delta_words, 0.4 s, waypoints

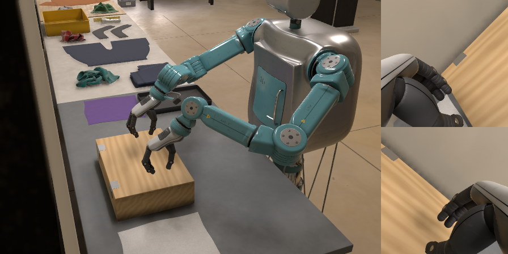R -168 718 1258, -2 100 -1, -96 -2 -28, 36, tips 15 21 124, 21 72 125, 4 72 126. L -95 719 1046, -1 100 0, 96 1 28, 36, tips 15 -22 124, 21 -72 125, 4 -72 126. Base. Camera 1736, 0 48 87, 100 0 0

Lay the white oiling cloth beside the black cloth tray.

R right 0 tipaway 0 open 1t500500500i500499500m500501500 L right 0 ccw 1 close 1t500500500i500500500m500501500 B501509502
